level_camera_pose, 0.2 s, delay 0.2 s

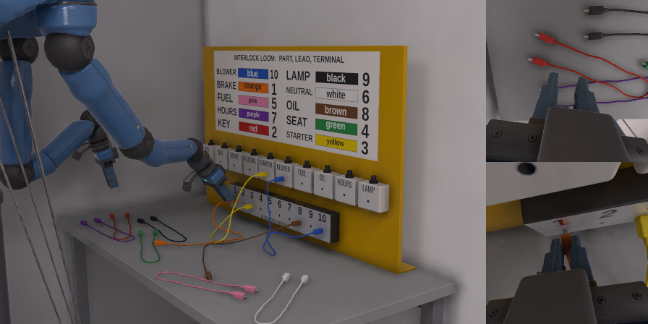R -60 516 2135, 50 80 34, 55 0 -83, 13. L -445 460 2129, 23 97 10, 41 0 -91, 24. Base. Camera 596, 0 18 98, 100 2 0
R485629784550580534555500417013 L389615782523597510541500409024 B500500500

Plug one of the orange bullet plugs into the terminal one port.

R490629787551579534555500417000 B499500500
